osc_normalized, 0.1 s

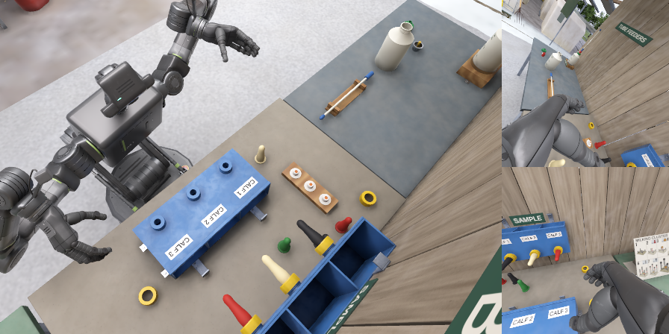R 437 -323 355, 38 52 -76, 81 -59 0, 73, tips 15 3 125, 21 91 125, 4 91 125, -12 91 122, -27 93 108. L 371 317 416, 92 -34 -18, -31 -94 17, 96, tips 15 12 123, 21 -106 124, 4 -106 125, -13 -107 122, -28 -104 102. Base. Camera 824 -294 1150, -24 38 -89, 80 60 4

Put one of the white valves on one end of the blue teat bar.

[-0.003, -0.014, -0.003, 0.000, 0.000, 0.000, -0.52, 0.000, 0.000, 0.000, 0.000, 0.000, 0.000, 0.000, 0.000, 0.000, 0.000, 0.000, 0.000, 0.000, 0.000, 0.000, -0.004, -0.015, 0.005, 0.004, -0.001, 0.000, -1.00, 0.000, 0.000, 0.000, 0.000, 0.000, 0.000, 0.000, 0.000, 0.000, 0.000, 0.000, 0.000, 0.000, 0.000, 0.000, -0.024, -0.099, 0.061]
